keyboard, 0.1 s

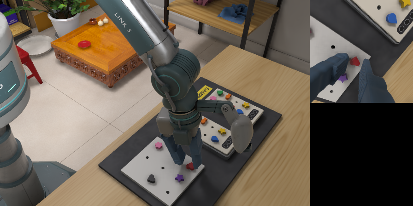R 91 612 463, 21 97 -7, 92 -22 -33, 25. Camera 660, 0 68 73, 100 0 0

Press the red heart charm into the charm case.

> d1 f5
